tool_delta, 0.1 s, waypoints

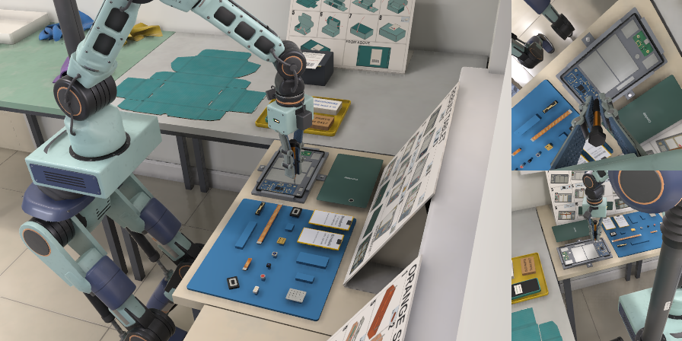R 29 797 1154, 0 100 0, 70 0 71, 11. Base. Camera 1642, -4 57 82, 100 8 0

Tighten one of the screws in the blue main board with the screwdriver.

R499500507500499570495 B500500500
